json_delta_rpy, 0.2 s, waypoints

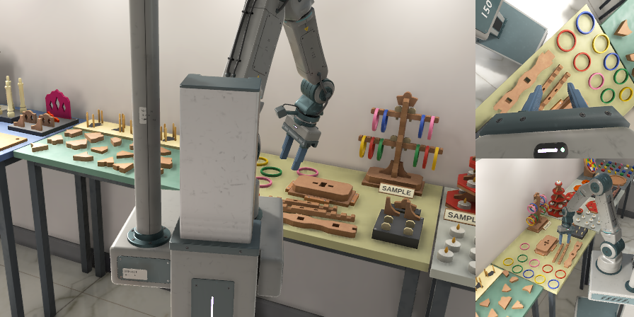R 363 -149 166, 7 25 -97, 82 54 20, 51. Base. Camera -1018 -86 692, 93 6 -36, 8 -100 4

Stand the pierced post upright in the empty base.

{"arm": {"position": {"x": -33.1, "y": -39.7, "z": -34.7}, "rotation": {"roll": 4.6, "pitch": 4.3, "yaw": -15.5}}}
